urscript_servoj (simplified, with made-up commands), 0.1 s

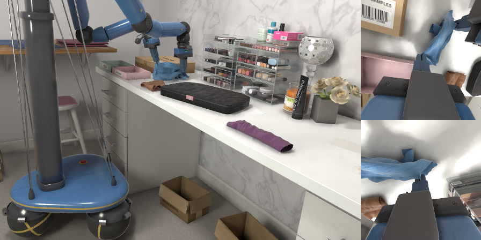R joints -21 35 56 -2 -87 -69, 618 -19 808, 7 -1 -100, 100 0 7, 2. L joints -19 4 110 -1 -95 24, 496 79 856, 31 -8 -95, 8 -99 11, 2. Torso joints 672. Base. Camera -353 -1533 1126, 51 80 -32, 85 -52 6
right: servoj([-0.3620, 0.6167, 0.9740, -0.0314, -1.5253, -1.2039])
right: rq_move(250)
left: servoj([-0.3282, 0.0641, 1.9129, -0.0199, -1.6528, 0.4214])
left: rq_move(250)
set_torso([0.672])
set_base([0.000, 0.000, 0.0000])

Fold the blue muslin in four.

right: servoj([-0.3620, 0.6172, 0.9736, -0.0316, -1.5251, -1.2029])
right: rq_move(184)
left: servoj([-0.3292, 0.0640, 1.9128, -0.0215, -1.6546, 0.4197])
left: rq_move(246)
set_base([0.000, 0.000, -0.0001])
